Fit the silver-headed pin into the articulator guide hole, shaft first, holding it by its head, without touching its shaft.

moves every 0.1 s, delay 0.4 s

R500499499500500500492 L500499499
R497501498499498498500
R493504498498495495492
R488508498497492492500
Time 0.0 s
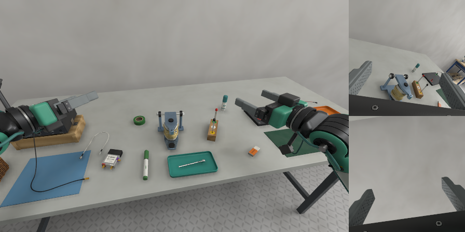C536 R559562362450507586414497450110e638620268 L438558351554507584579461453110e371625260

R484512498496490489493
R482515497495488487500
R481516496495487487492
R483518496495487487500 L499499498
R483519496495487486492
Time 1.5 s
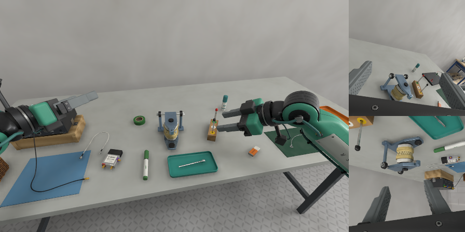C536 R538588359433561543461521410047e641600288 L438557351554507584579461453110e371625260

R492524496495488487500
R493524496495488487500
R493524495495487487500
R494524496495487486500
R496524496495488486500
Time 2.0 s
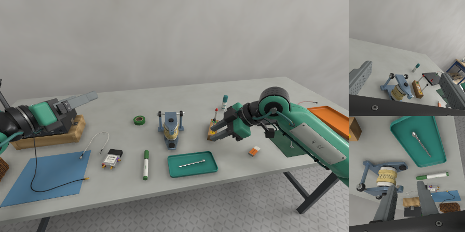C536 R533601357443579522487517402033e633600299 L438557351554507584579461453110e371625260

R497524496495488486500
R498523497495489488500
R499520497496490489500
R500515497497492492500
R500510498498495494500
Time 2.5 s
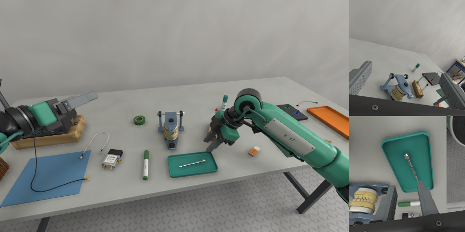C536 R531614355462592502513508401033e623600309 L438557351554507584579461453110e371625260

R500505499499497497500
R500501499
hold
hold
hold
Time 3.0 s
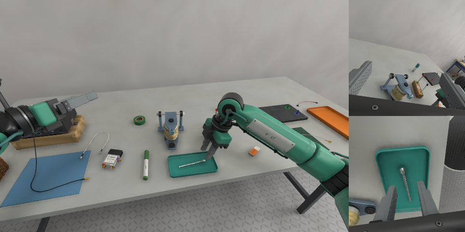C536 R530622355475597493526500404033e618601313 L438557351554507584579461453110e371625259

hold
hold
R501499498
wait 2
R500500499500500499497
R500504500
R500510502
R500517503500501500500
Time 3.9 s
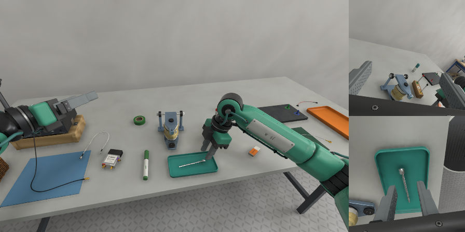C536 R530622355475596493526500404033e619601313 L438557351554507584579461453110e371625259

R500520503
R500519501500501500500
R500517500
R500513500
R500508499
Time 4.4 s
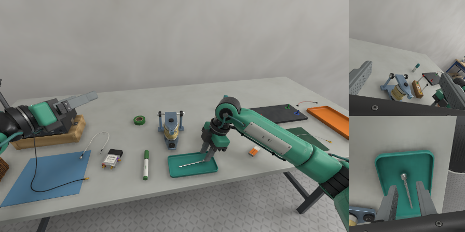C536 R530629356475597493526500403030e618603312 L438557351554507584579461453110e371625260

R500503499
hold
hold
R501499499500500500470
hold
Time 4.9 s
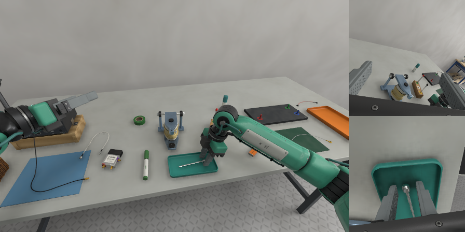C536 R530635356475597493525500403030e618605310 L438557351554507584579461453110e371625259

hold
hold
hold
hold
R498492500503497499500
R497484501507494498500
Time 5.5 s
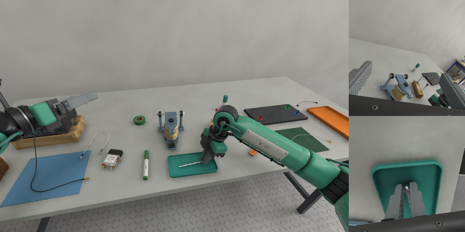C536 R530635356475597493525500403010e618605310 L438557351554507584579461453110e371625259

R495477502510490498500
R494475502512488498500
R494475503514487497500
R493476503514487497500
R492476503514487497500
R492477504514487497500
